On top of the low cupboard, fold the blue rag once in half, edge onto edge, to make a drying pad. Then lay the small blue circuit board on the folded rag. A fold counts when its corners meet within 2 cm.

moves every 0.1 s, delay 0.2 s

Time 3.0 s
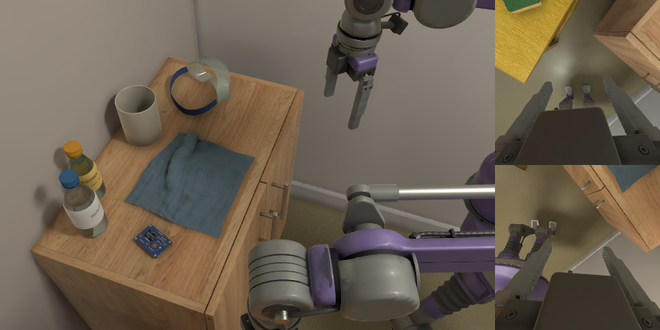C552 R548653401500600500462500593080e650589381 L512680301500600500463500593080e616615303

hold
R495503502500499501500
R488507506499498501492
R478512510498496502500
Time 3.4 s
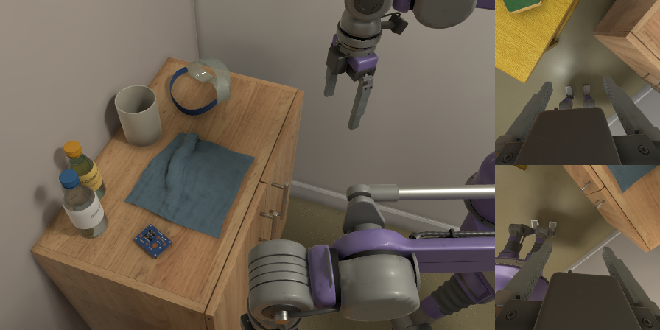C552 R548653401500600500462500593080e650589381 L512680301500600500463500593080e616615303

R467517515497494504493
R461521518496493505500
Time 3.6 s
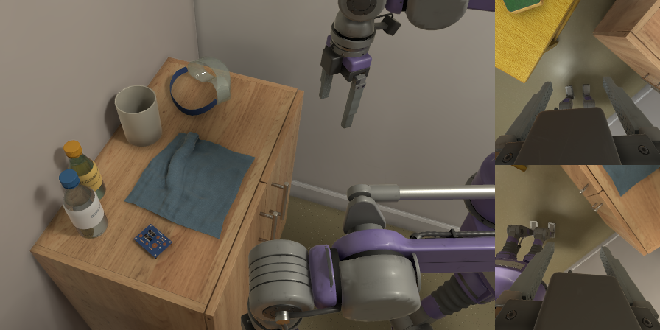C552 R545655402499600499460500592072e648589381 L512680301500600500463500593080e616615303

R458523519496492505494
R457523519497492505500
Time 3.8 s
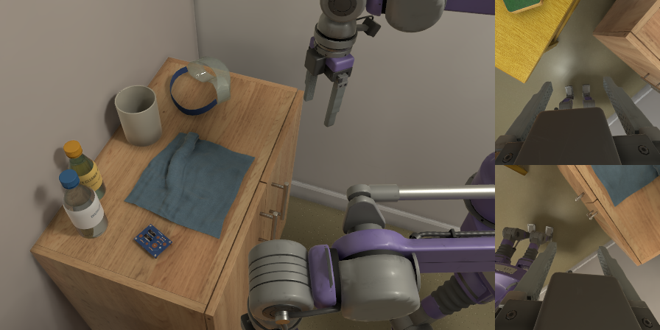C552 R537659406496600496456501590065e642589382 L512680301500600500463500593080e616614303

R457523519497492505494
R457523519496492505500
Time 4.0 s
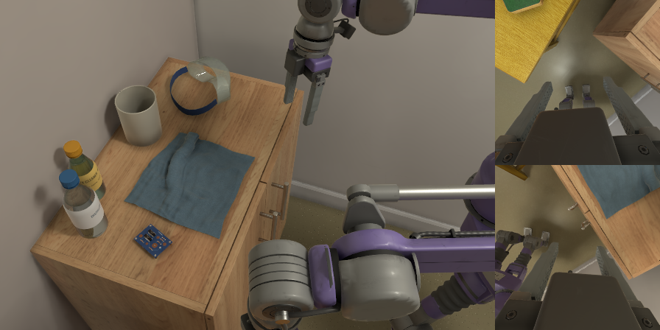C552 R527664410492599493450502587059e633590384 L512680301500600500463500593080e616614303

R457523520496493505493
R457522520496493506500
